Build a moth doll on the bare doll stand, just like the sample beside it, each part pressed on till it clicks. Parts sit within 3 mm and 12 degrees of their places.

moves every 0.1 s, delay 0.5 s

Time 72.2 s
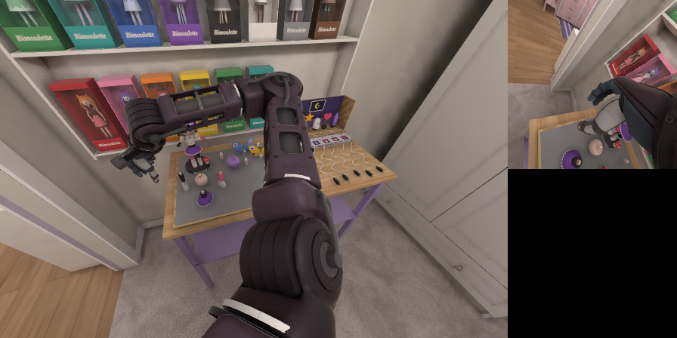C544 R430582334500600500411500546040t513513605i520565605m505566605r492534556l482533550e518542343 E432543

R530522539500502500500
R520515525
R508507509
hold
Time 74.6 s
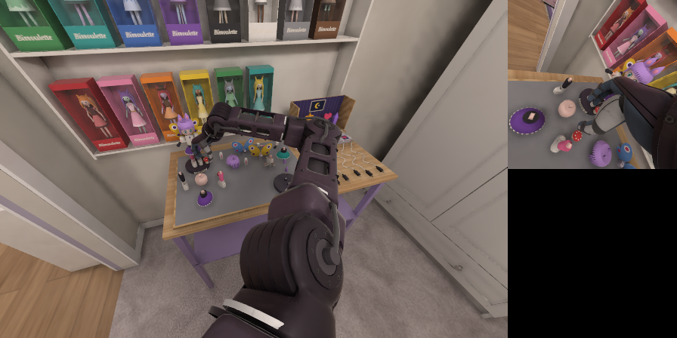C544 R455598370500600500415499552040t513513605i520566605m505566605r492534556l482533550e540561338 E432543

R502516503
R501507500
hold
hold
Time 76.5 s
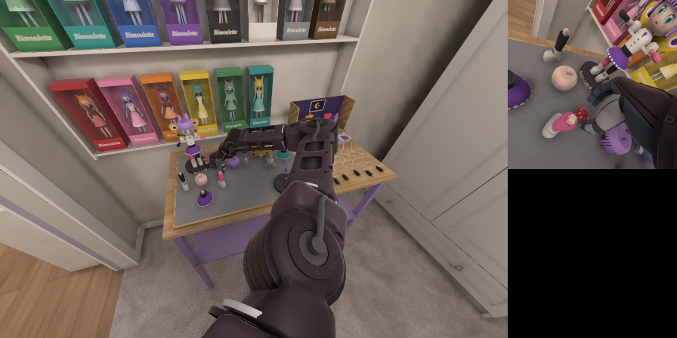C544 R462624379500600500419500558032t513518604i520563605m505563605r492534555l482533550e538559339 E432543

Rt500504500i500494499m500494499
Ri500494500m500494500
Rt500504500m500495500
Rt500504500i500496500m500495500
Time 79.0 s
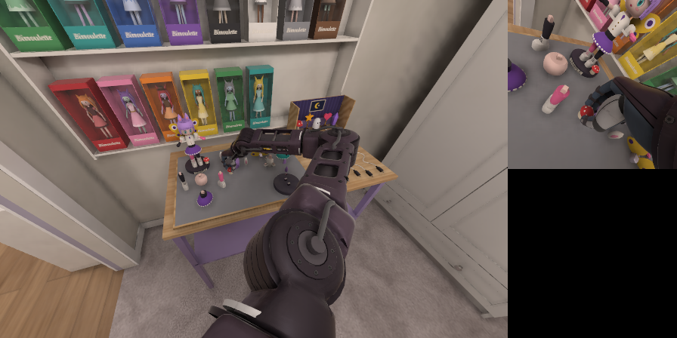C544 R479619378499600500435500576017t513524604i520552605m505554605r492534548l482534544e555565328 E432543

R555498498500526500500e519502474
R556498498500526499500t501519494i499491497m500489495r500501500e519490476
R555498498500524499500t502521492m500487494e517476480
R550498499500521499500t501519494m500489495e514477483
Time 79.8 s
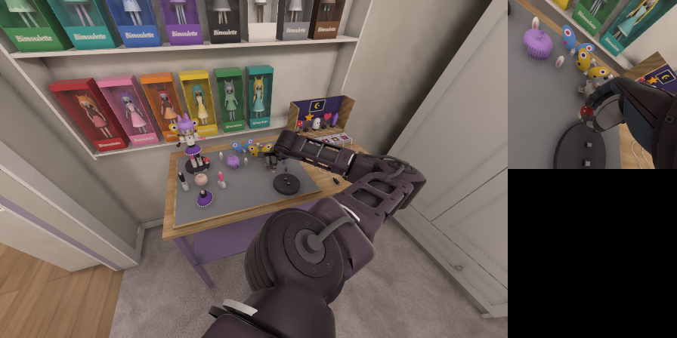C544 R524615377499600500503500600016t513524604i520552605m505554606r492536547l482535542e575565306 E432543

hold
hold
hold
hold
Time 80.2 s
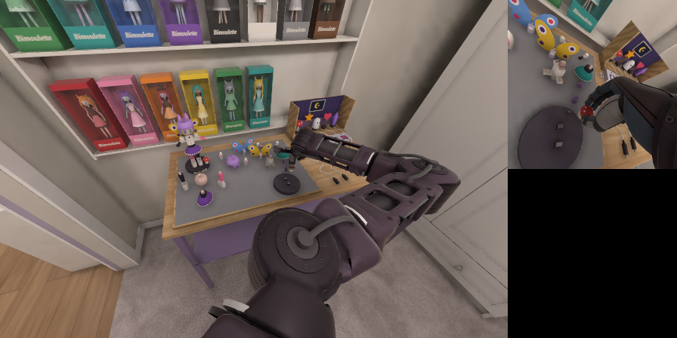C544 R539614377500600500522500598017t513524604i520553605m505554606r492536547l482535542e577562302 E432543

R498501500
hold
hold
hold
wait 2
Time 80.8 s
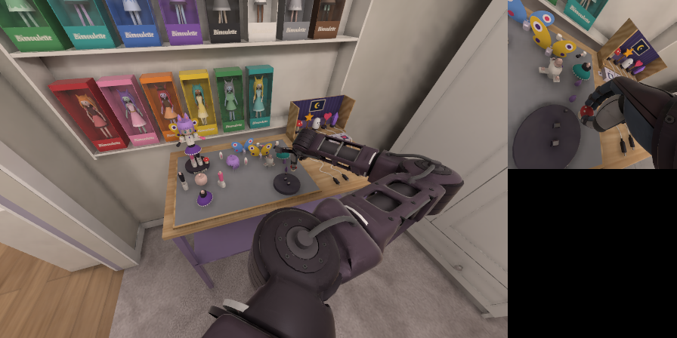C544 R539614377500600500522500598017t513524604i520553605m505554606r492536547l482535542e577562302 E432543

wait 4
R493504501
R488507503501499500500
R486509503501498500500
R488509502
R490509501
R492509501500499500500
R495507501
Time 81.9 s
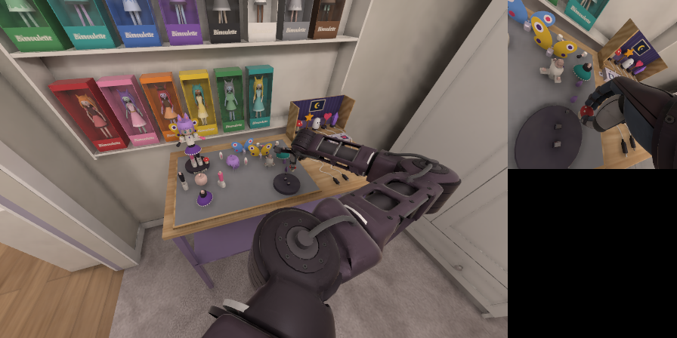C544 R537615378500600500521500598017t513524604i520553605m505554606r492536547l482535542e577563304 E432543

R498506500
hold
hold
hold
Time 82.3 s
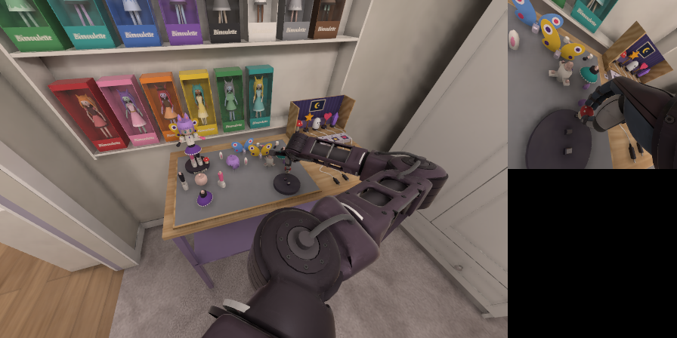C544 R533619379500600501520499598017t513524604i520553605m505554606r492536547l482535542e575563306 E432543

R498502499
R498503499500500499500
R499505499
R499506500e500505499
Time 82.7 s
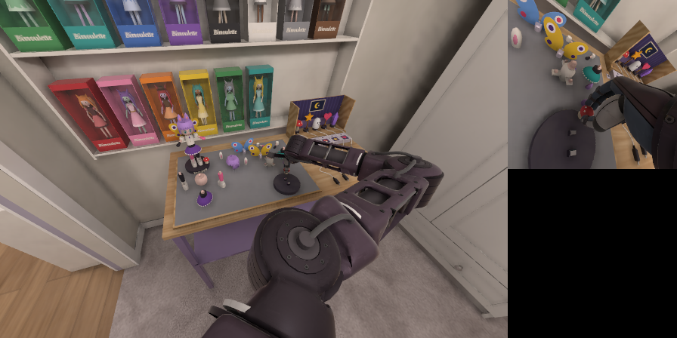C544 R533620379500600501519499598017t513524604i520553605m505554606r492536547l482535542e575564307 E432543

Re500504499
R499504500t502518494i499492497m500488494
Rt502520493i499490497m499487494
Rt502523492m499486493
hold
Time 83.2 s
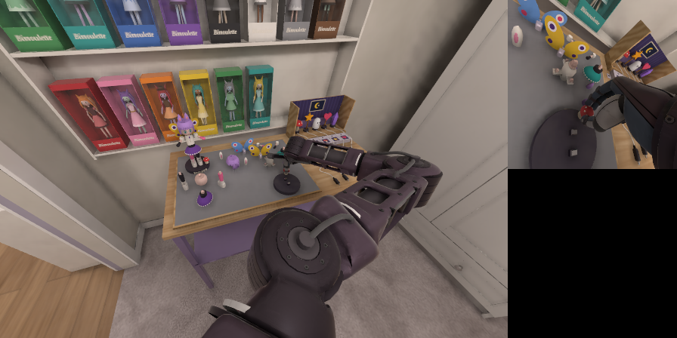C544 R533621379501600501519499598017t513524604i520553605m505554606r492536547l482535542e575565307 E432543

R500504499t503524491i498490496
R500506499
R499508499
R499509500500499500500
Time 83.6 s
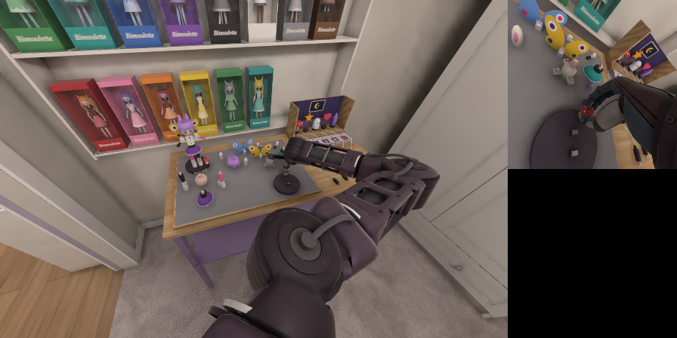C543 R533621379501600501519499598016t513524604i520552605m504554605r492536547l482535542e574565307 E432543

R499509500
hold
hold
R500509500t502527489i498489496m500486493
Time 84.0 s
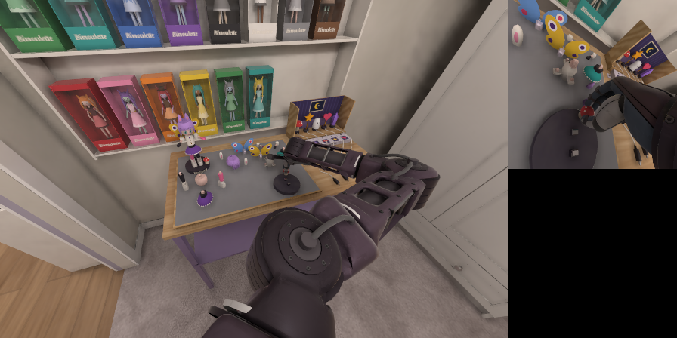C543 R533622379501600501519499598016t513524604i520551605m504553605r492536547l482535542e574566307 E432543

R500510500t502528488m500485493
R500511500
R500510500
R500512500
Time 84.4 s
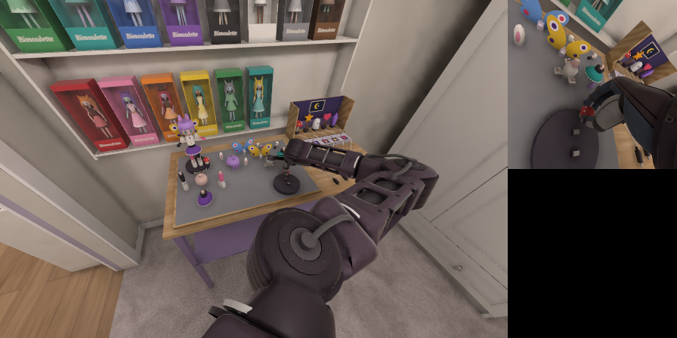C543 R533622380500600502518498598016t514524604i520551605m504553604r492536547l482535542e574566308 E432543

R500513500i497488495m500486494
hold
hold
R499509500
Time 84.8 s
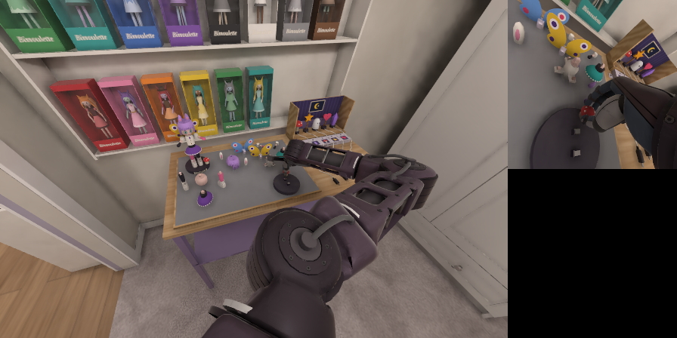C543 R533623380500600502518498598016t513524604i521551605m504553604r492536547l482535542e574566308 E432543

R499506500
R499504500
R499502500t502522493i499490497m500489496
Rt501508498i500497499m500496499
R499502500t500499500i500501500m500501500
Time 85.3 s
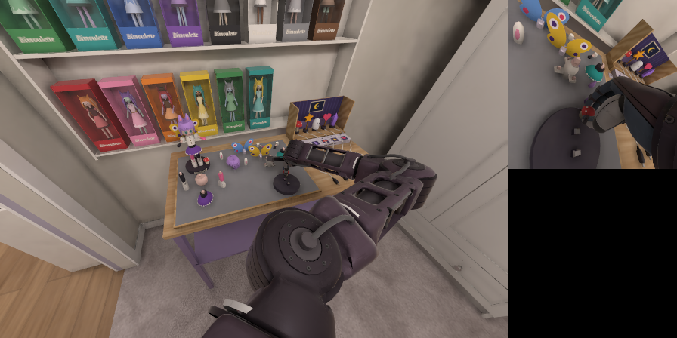C543 R533624380500600502518498598016t512524604i519551604m504553604r492536547l482535542e574566309 E432543

R499502499t500497500i499504500m500503500
Rt500496500i500505500m500505500
Rt500495500i500508500m501507500r500499504l500499503
Ri500507501r500499503
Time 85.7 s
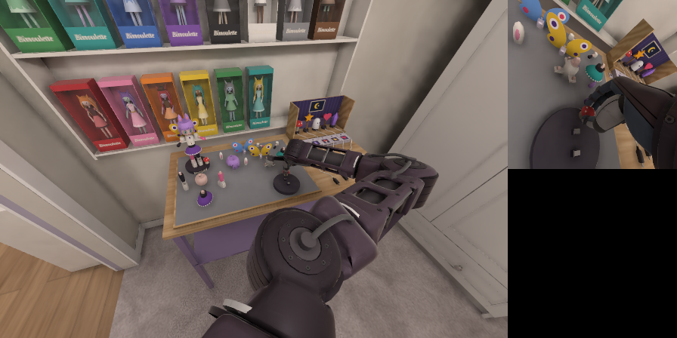C543 R533623379500600501518499598016t512524604i520551604m504554605r492536547l482535542e574565308 E432543

Rm501503500r500498506l500498505
Rr500500503l500499502
R498498500r500500503l500500501
R496488499r500500502l501500501e500498500
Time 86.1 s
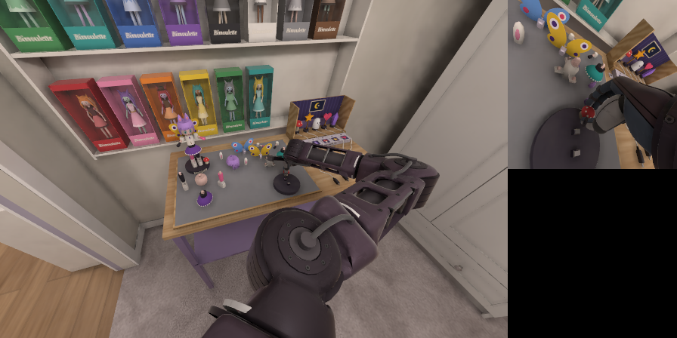C544 R533623379500600501518499598024t512520604i520556604m504558605r492536547l482535543e574565307 E432543

R490476498500499500500l500500502
R477473496500493500500t501500501
R462476494500486499500r500500501e494490512
R453481493500482499500l501500501e491492516
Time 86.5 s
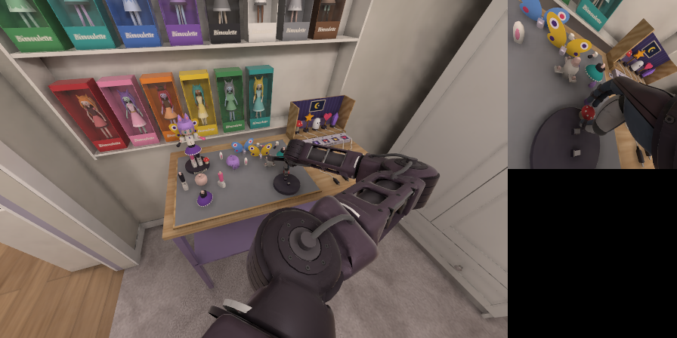C544 R533623379500600501518499598033t512517604i519562605m505562605r492535553l482533547e574565307 E432543

R450485492500481500500l501500501e488495518
R450488492499480500500e487494519
R449489491499480500500e484495521
R449490492500481500500e482496522
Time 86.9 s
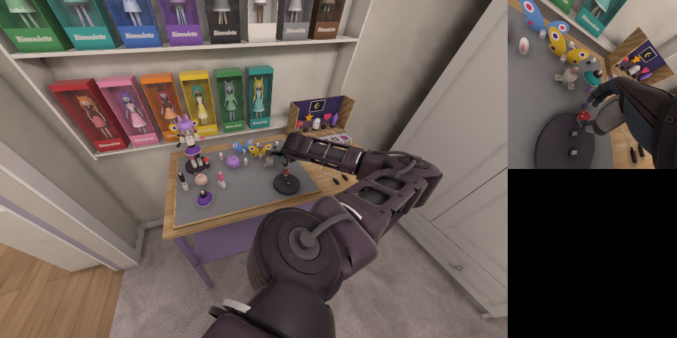C544 R527615378500600501513499599033t512516604i519562605m505562605r492534554l482533549e573562309 E432543

R449491492500481500500e479496523
R449492492500480500500e477496523
R449494491500480500500e475496523
R449498491499481501500e472496523
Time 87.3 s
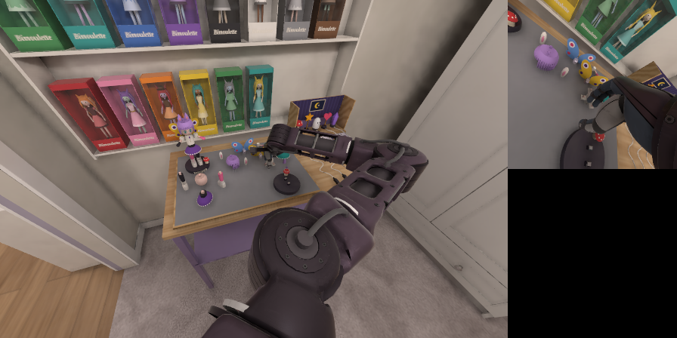C544 R508608375501600501486499599033t513517605i519562605m505562605r492534555l482533550e568560317 E432543

R451502492499482501500e473496521
R461508494500486500500e475498517
R474514495500492500500
R486511497
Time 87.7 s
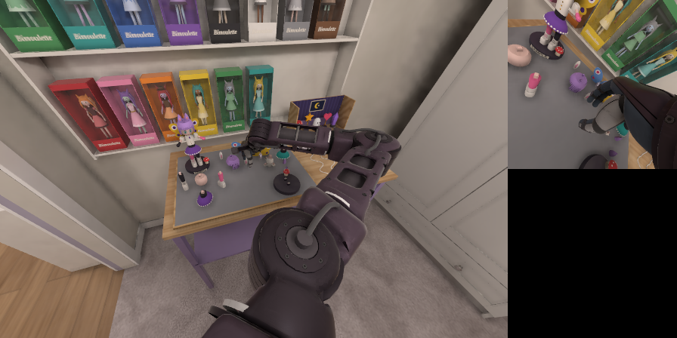C544 R488604372501600501460500592033t513517605i519562605m505562605r492534555l482533550e559559326 E432543

hold
hold
hold
R500501499
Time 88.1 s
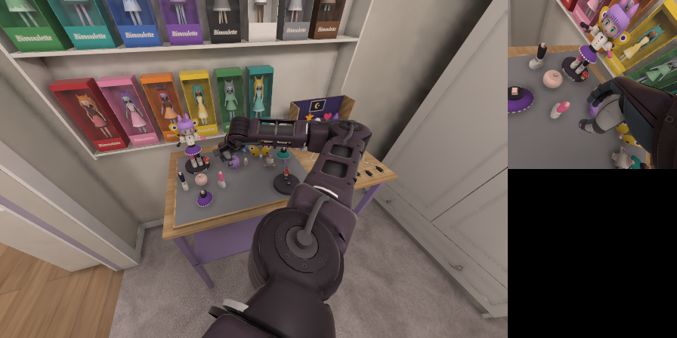C544 R471605369501600500441501581033t513517605i519562605m505562605r492534555l482533550e549558333 E432543

hold
R501501499
hold
hold
